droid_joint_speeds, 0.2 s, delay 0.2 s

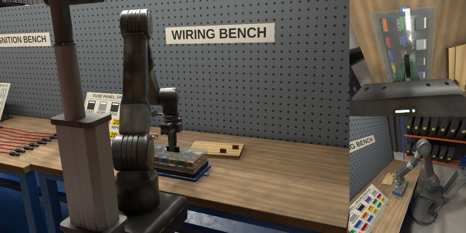R joints -21 33 104 0 42 111, 459 84 103, 0 0 -100, 100 0 0, 12. Torso joints 541. Base. Camera -820 -650 659, 84 47 -27, 47 -88 -6

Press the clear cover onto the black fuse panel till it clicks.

[0.00, 0.00, 0.00, 0.00, 0.00, 0.00, 0.74, 0.001, 0.000, 0.000, 0.00]
